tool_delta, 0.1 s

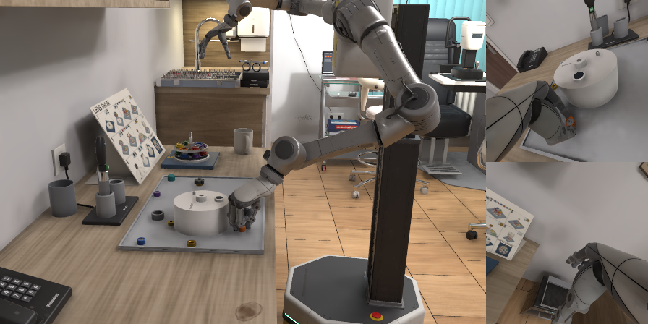R -118 195 2149, 0 100 0, -96 0 27, 104, tips 9 -10 133, 25 112 135, 7 113 135, -11 113 131. L 0 549 1193, -7 99 14, 88 0 47, 7, tips 16 -33 134, 17 -66 136, 7 -47 79, -11 -44 70. Base. Camera 574, 0 30 95, 100 -1 0

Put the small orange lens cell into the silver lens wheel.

R500500500 L502500491500500500493t501488496i502512496m500500497r500500497
